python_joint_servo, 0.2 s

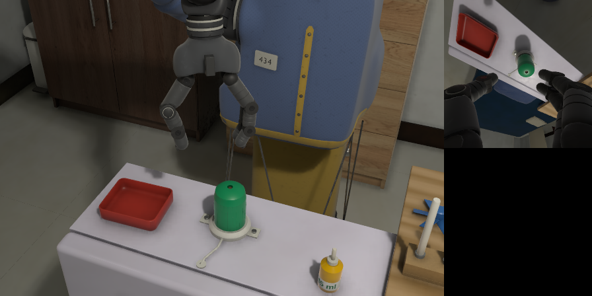R joints 134 26 -99 110 -78 29 58, 671 1 1111, 21 12 -97, -49 87 0, 80, tips 0 -52 177, 15 50 178, -15 50 178. Torso joints 469. Camera 1391 300 1671, -75 -29 -60, -36 93 0
arm.servo_j([2.336, 0.456, -1.720, 1.925, -1.361, 0.507, 1.011])
arm.gripper.move(0.080)
arm.move_thumb(0.000, -0.052, 0.177)
arm.move_index(0.015, 0.050, 0.178)
arm.move_middle(-0.015, 0.050, 0.178)
torso.move(0.469)

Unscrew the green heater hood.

arm.servo_j([2.435, 0.371, -1.897, 1.871, -1.246, 0.616, 1.410])
arm.gripper.move(0.081)
arm.move_index(0.015, 0.051, 0.178)
arm.move_middle(-0.015, 0.051, 0.178)
